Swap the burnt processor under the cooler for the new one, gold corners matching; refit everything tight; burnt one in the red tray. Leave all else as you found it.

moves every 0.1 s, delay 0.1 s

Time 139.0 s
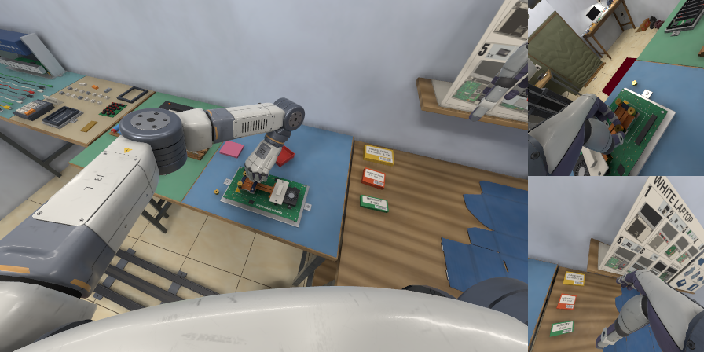C554 R606552333500600500572500569096t515488623i521606624m504606625r487607622l472604602e640541263 L496628345500600501562499578003t514467624i516440625m506456571r491459563l479461557e451563317 E495554

L499500501500435500500t501493499i500507498m500500497r499499498l500499498e461513497
L500501500500434499500t502492498i501508497m500500497r499499498l500499498e448511494
L499501501500434499500t502491498i501509497m500500497r500499497l500499498
L499501500500434499500t502490497i502510496m500500497l500499498
L499500500500434499500i502511496m500500497r500499498l500499498e435508480
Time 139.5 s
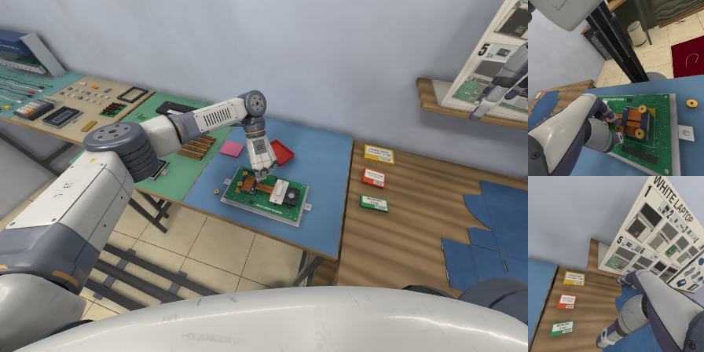C554 R606552333500600500572500569096t515488623i521606624m504606625r487607622l472604602e640541263 L496628345499600501459499591003t514466624i516441625m506456567r490459559l478459553e431569315 E495554

L499500500501434499500t502489497i502512496m500499498r500499498
L499500500501439499500m500499498
L499500500501446498500e459492482
L499500500501453498500
L500500500501457499500
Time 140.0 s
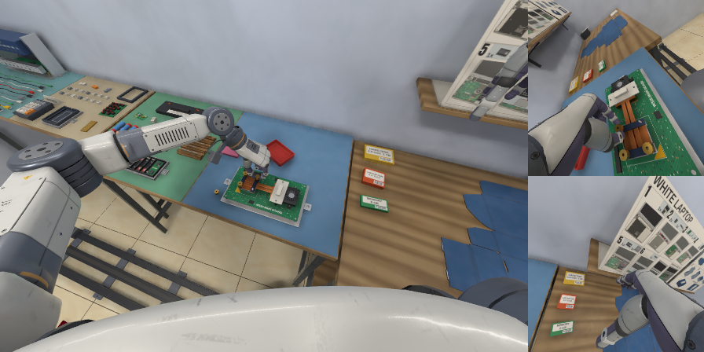C554 R606551333500600500572500569096t515488623i521606624m504606625r487607622l472604602e640541263 L496627345499600500400499509002t514465624i516440625m506455563r490458556l478458551e405570306 E495554

L500500499500459499500e486504490
L500500499500459500500e492517490
L500501499500457500500t502492497i501510497r499499499
L500500500501454500500t502491497i501511496
L500500500501451500500i502512496
